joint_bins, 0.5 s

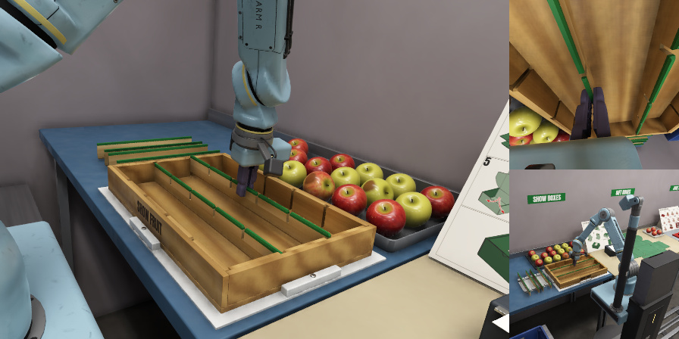R joints 1 39 25 117 -26 29 -62, 491 165 55, 0 14 -99, -100 1 0, 4. Torso joints 484. Base. Camera 106 -357 299, 58 75 -30, 80 -59 8

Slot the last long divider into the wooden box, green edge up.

126 131 126 128 127 124 130 49 128 128 128 128
